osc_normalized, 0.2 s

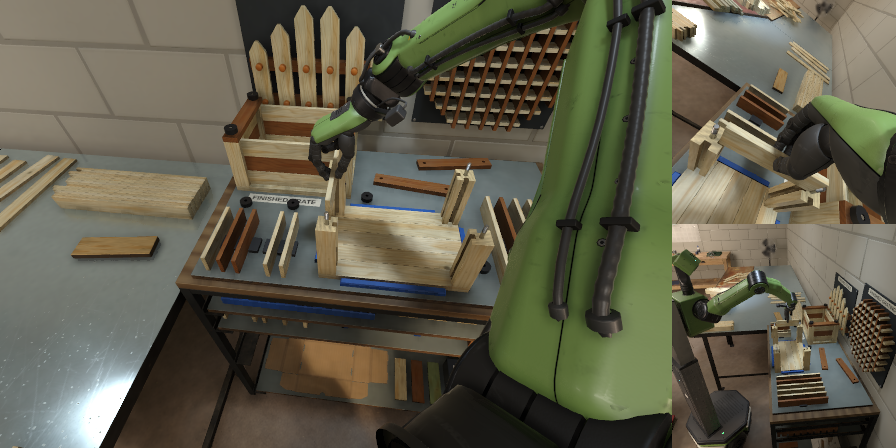R 526 -329 1060, -1 -1 -100, 68 73 -1, 5, tips 15 38 125, 23 57 125, 6 58 125, -10 43 56. Base. Head -35 47. Camera 115 -46 1445, 56 -39 -73, -58 -82 0

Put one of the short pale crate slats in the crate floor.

[0.006, 0.005, -0.029, -0.029, -0.014, -0.001, 1.00, 0.000, 0.000, 0.000, 0.000, 0.000, 0.000, 0.000, 0.000, 0.000, 0.000, 0.000, 0.000, 0.000, 0.000, 0.000, 0.000, 0.000]
